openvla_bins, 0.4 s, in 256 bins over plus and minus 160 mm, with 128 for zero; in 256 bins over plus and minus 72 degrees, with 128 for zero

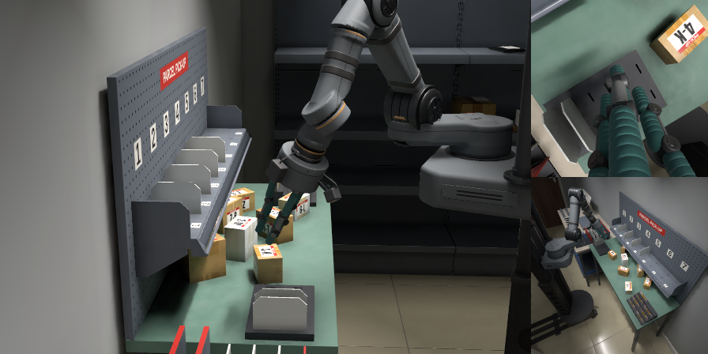R 8 115 1486, -36 80 47, -12 -54 83, 28. Camera 706, -1 -96 -29

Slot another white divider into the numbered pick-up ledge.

156 174 60 109 134 146 56
